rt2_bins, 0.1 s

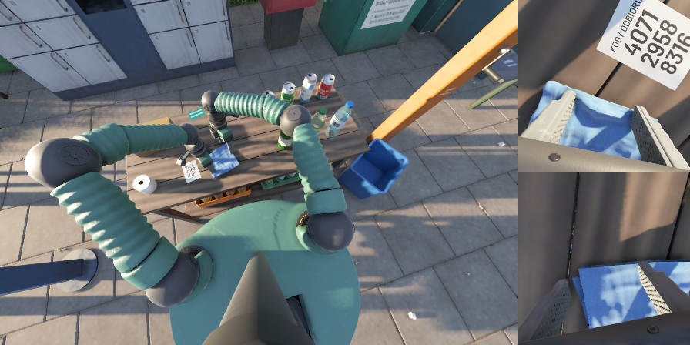R 543 18 854, -12 0 -99, -92 -38 12, 80. L 473 124 838, 0 0 -100, 92 38 0, 67. Base. Camera 88 -15 1599, 35 -10 -93, -28 -96 0

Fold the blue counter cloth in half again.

0 128 128 128 128 128 128 69 128 128 143 128 128 128 99 128 128 128
